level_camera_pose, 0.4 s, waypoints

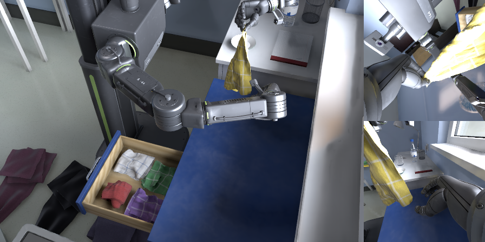R 229 868 833, -43 74 52, 77 1 63, 33, tips 13 17 104, 17 62 105, 3 62 105, -10 63 102, -23 65 91. L 170 671 925, -31 9 -95, 94 -9 -32, 0, tips 11 -34 105, 15 -40 105, 3 -39 105, -11 -38 102, -23 -40 92. Base. Camera 1217, -2 77 64, 100 3 0
R557717458457574552577501563033t500500500i500500500m500500500r500500500l500500500 L543668481469509405594491468000t500500500i500500500m500500500r500500500l500500500 B500500500

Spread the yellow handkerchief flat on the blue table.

R557717460456575550575501566033 L542668481469509405594491468000t504476489i502511495m501505498l501501500
